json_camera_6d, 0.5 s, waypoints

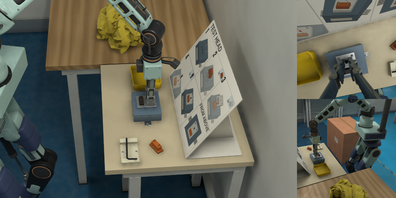R 5 -9 1777, -3 72 69, 11 69 -71, 14. Base. Camera 2082, 3 -73 -69
{"arm": {"position": [0.005, -0.009, 1.777], "rotation": [0.993, -0.053, 0.104, 0.111, 0.691, -0.714], "gripper": 0.014}, "base": [0.000, 0.000, 0.000]}

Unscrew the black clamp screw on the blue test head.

{"arm": {"position": [0.006, -0.007, 1.776], "rotation": [0.993, -0.055, 0.103, 0.112, 0.690, -0.715], "gripper": 0.000}, "base": [0.000, 0.000, 0.000]}
